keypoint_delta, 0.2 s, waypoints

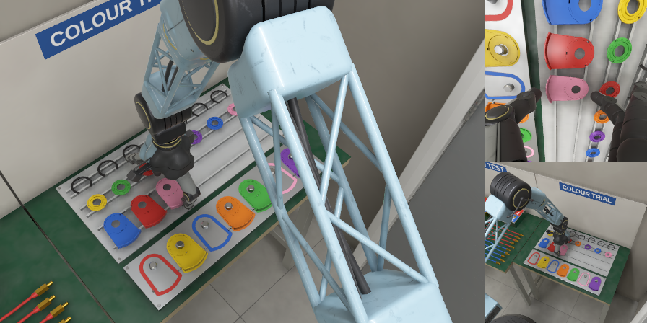R -114 914 576, -1 100 2, -69 -2 72, 92, tips 0 -59 176, 30 121 160, 0 57 178, -30 125 157. Camera 951, 5 81 58, 100 -6 0

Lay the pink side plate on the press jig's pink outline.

R500511499498499504503499496t500501500i500504496m500498500r500500501
